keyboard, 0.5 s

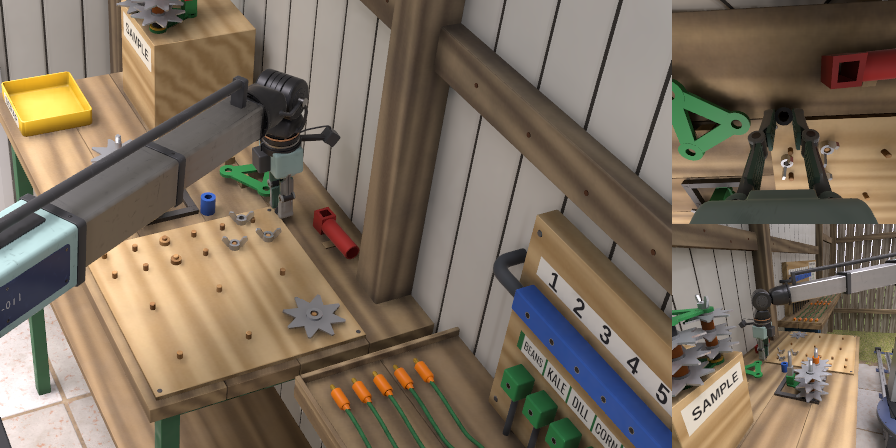R 18 1187 1557, 7 100 3, 46 -1 -89, 21. Base. Camera 1184, 6 62 79, 100 -10 0

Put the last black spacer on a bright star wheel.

> a27 r54 w3 i1 l2 x12
